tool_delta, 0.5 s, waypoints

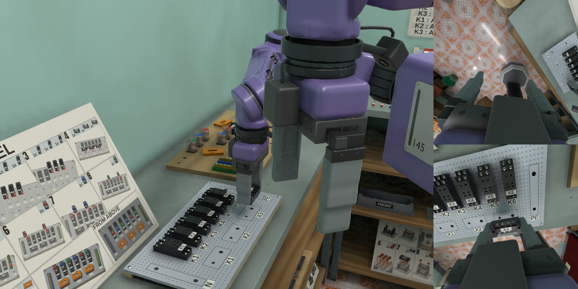R 74 474 861, 0 100 0, 40 0 91, 59. L 92 219 397, 0 100 0, -28 0 96, 94. Camera 549, 0 39 92, 100 -1 0

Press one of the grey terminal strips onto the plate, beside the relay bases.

R500500531500500500490 L500499500
